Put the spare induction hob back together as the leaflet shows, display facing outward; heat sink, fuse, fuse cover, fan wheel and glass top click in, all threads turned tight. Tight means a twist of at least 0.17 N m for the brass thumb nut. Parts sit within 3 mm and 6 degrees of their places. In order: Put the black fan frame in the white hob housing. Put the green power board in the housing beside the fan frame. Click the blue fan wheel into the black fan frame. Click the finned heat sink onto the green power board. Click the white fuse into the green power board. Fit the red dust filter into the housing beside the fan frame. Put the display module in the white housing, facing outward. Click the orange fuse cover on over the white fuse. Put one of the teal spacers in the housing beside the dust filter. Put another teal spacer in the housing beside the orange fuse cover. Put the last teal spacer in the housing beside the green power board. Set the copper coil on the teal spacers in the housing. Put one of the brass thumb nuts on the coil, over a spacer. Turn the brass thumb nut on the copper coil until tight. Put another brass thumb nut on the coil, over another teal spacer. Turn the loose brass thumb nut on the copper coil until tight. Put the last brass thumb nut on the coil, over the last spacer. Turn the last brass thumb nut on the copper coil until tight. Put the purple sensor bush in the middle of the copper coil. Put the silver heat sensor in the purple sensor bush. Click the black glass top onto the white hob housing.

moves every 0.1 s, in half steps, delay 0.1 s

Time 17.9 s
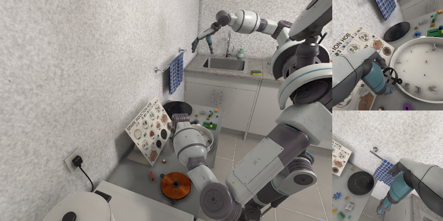C535 R567602594500600500407500538119t521486652i530630654m506630655e704572584 L509705467501600500532500405041t521484653i521402655m508444579e538658330

L581512533501494502500
L563526521500494500500
L543536515500496500500
L523550507
L508558503
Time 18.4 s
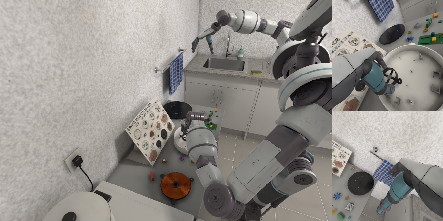C535 R567602594500600500407500538119t521486652i530630654m506630655e704572584 L528710475500600500538500407041t521484653i521402655m508444579e544668336

L502548499
L500532500
L500516500
L500506500500498500500
hold
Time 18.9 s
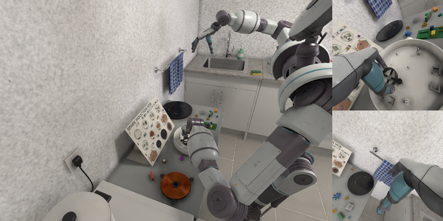C535 R567602594500600500407500538119t521486652i530630654m506630655e704572584 L528719475500600500538500407041t521484653i521402655m508444579e547671336

hold
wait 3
L505506496
L508510494
hold
L502502499
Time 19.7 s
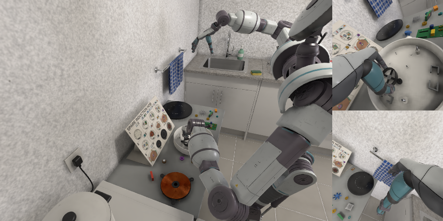C535 R567602594500600500407500538119t521486652i530630654m506630655e704572584 L529721474500600500539500408041t521484653i521402655m508444579e548672335

hold
hold
Lt500480497m500500499
hold
hold
hold
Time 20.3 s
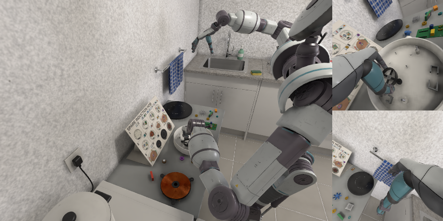C535 R567602594500600500407500538119t521486652i530630654m506630655e704572584 L529721474500600500539500408041t520484653i521402655m508444578e549672335

hold
L500500500502502499500
L500502500
L500504500
L502506499
hold
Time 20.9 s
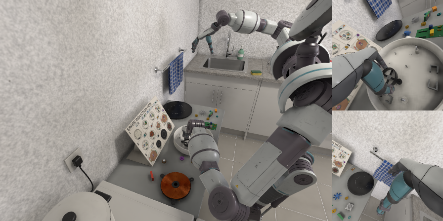C535 R567602594500600500407500538119t521486652i530630654m506630655e704572584 L530721474501600501538500407041t520484653i521402655m508444578e549672335

L500504500
L498504501
L500506500
L500508500
L500510500
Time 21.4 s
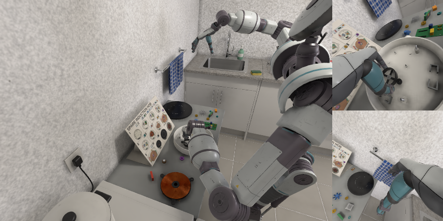C535 R567602594500600500407500538119t521486652i530630654m506630655e704572584 L530722474500600501538500407041t520484653i521402655m508444578e549672335

L500510500
L500508500t502480498
L500508500
L500506500
L500506500
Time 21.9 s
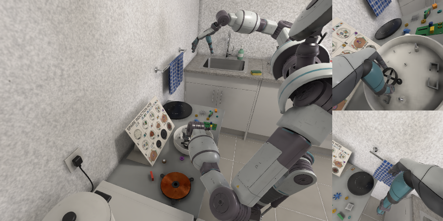C535 R567602594500600500407500538119t521486652i530630654m506630655e704572584 L530725474501600501538500407041t520484653i521402654m508444578e550673335

L500508500
L500500500
hold
hold
hold
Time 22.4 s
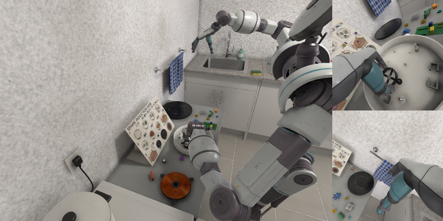C535 R567602594500600500407500538119t521486652i530630654m506630655e704572584 L530725474501600501538500407041t520485653i521402654m508444578e550673335

hold
hold
L500500500t502482498i502518498
Lt501492500i501508500
L500498500t500501500i500499500
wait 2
Lt500501500i500499500
L500498500t500502500
L500494500t500505500i500494500m500501502
L500482500m500501507
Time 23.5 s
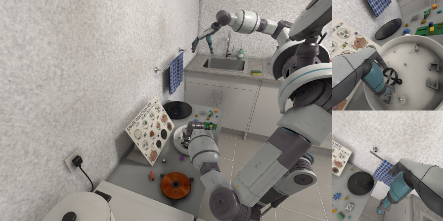C535 R567602594500600500407500538119t521486652i530630654m506630655e704572584 L530724474500600501538500407046t520488653i521399655m508444578e550673335

L500468500t501502500m500502509
L500450500t501499500m500501509
L500440500m500500507
L500446500m500499505
L500462500
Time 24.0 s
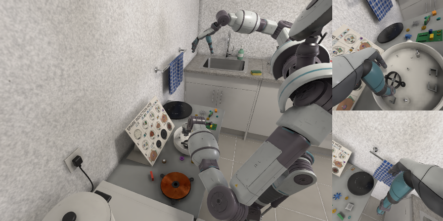C535 R567602594500600500407500538119t521486652i530630654m506630655e704572584 L530713474500600501538501407050t521490653i521394655m508446591e547670335

L500482500
hold
hold
L493494481500496500500
L484488461500494500500
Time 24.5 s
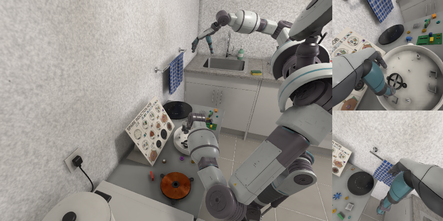C535 R567602594500600500407500538119t521486652i530630654m506630655e704572584 L530710474500600501538500407050t521490653i521394655m508446593e546669335

L471482434500490500500
L465480415500488500500
L459482402500488500500e510450409
L455484400500488500500e512444408
L455486400500488500500e516442411
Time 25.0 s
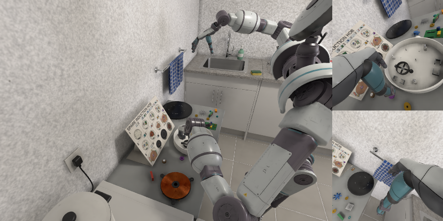C535 R567602594500600500407500538119t521486652i530630654m506630655e704572584 L522705457500600501546501411050t521490653i521394655m508446593e548662319

L456488401500488500500e521440413
L458486400499488498500
L455486400499488498500
L457488399498490501500
L457488399498490501500
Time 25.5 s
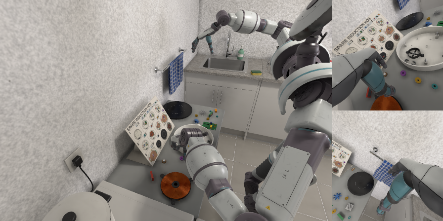C535 R567602594500600500407500538119t521486652i530630654m506630655e704572584 L510702429500600501556501417050t521490653i521394655m508446593e553645297

L458484400500490500500
L457484399500488500500
L460482400500488500500
L461482399499488498500
L461480399500490500500
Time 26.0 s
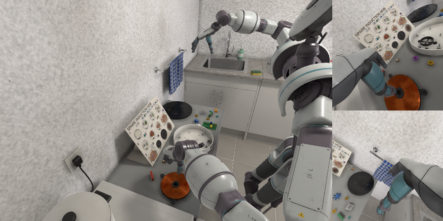C535 R567602594500600500407500538119t521486652i530630654m506630655e704572584 L499698403500600501564501423050t521490653i521394655m508446593e561625280

L461480399500490500500
L461480399500488500500
L461480399499488498500
L463480398500488500500
L466482399500488500500
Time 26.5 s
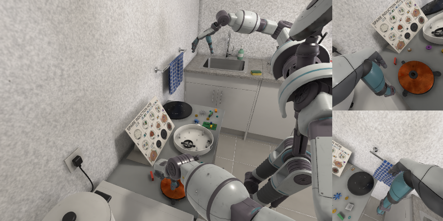C535 R567602594500600500407500538119t521486652i530630654m506630655e704572584 L489692377500600501571501430050t521490653i521394655m508446593e568602269

L469486406498490501500
L472488421499490498500
L479492441
L486496460500496500500
L494500483
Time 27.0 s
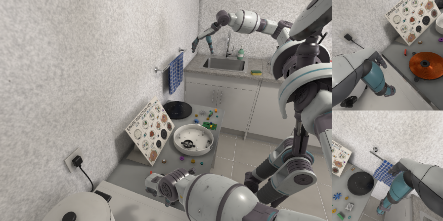C535 R567602594500600500407500538119t521486652i530630654m506630655e704572584 L482689356501600501576500435050t521490653i521394655m508446593e573586265

L497500495
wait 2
Rm500499500
Ri497500500m500482500
Ri494500500m500450485
Ri493500499m502434457
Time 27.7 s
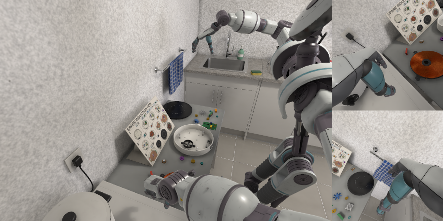C535 R567602594500600500407500538116t521486652i528629654m506617654e704572584 L482689355500600501577500436050t521490653i521394655m508446593e574584265

Ri495500499m503449443
Rm503478458
hold
Rm500499495
hold
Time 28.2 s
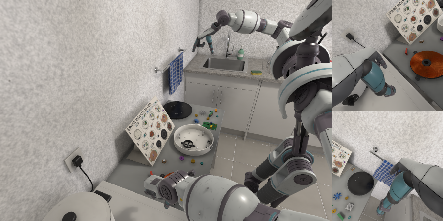C535 R567602594500600500407500538085t521486652i522629653m509555594e704572584 L482689355500600501577500436050t521490653i521394655m508446593e574584265

hold
R503518492498500501500t500503501i500489502e493566510
R507538481495500503500t500507501i500486502e483634515
R509560472490502502500t500509501i500486501e477670508
R512570470490502502500t500510500i500489500e489652494
R515582462490502502500t500510500i500490500e496640482
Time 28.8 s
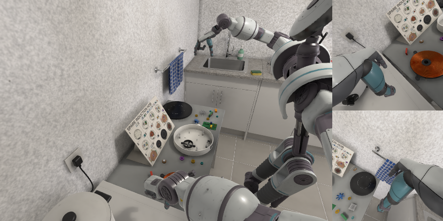C535 R568606591499600497407500538074t522492653i522617654m508554593e701594586 L482690355500600501577500436050t521490653i521394655m508446593e574584265

R519592456488502503500t500510500i500489500e506634471
R519592451486502504500t500510500i500489500e511626462
R519600451486502502500t500511500i500489500
R517598452486502504500t500511500i500490500
R518598454486500504500t500511500i501490500
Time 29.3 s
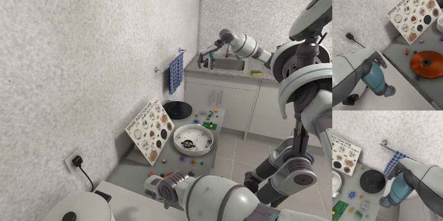C535 R573631579494599486408501540046t522509653i522597654m508554593e702629577 L482689355500600501577501436050t521490653i521394655m508446593e574584265

R518598454486500504500t500511500i501489500
R519598451486502504500t500510500i501490500
R518598449486502504500t500510500i500496500
R520598453486502504500t500510500i500496500
R518598454485502505500t500502500i499500500
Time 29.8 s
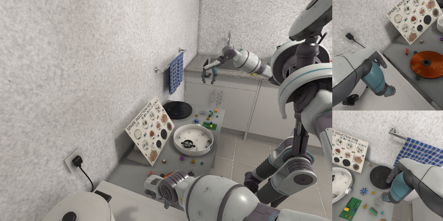C535 R577656567490596474409502541022t521526653i523583655m508554593e710652561 L482689355500600501577501436050t521490653i521394655m508446593e574584265

R518600454485502505500t500508498i501489498m500500498
R517598452486502504500t500501500i500499500m500500499
R519598451489502505500t500503501
R520598453487502506500t500502501m500500501
R520598453486502504500t501510498i502490498m500500499
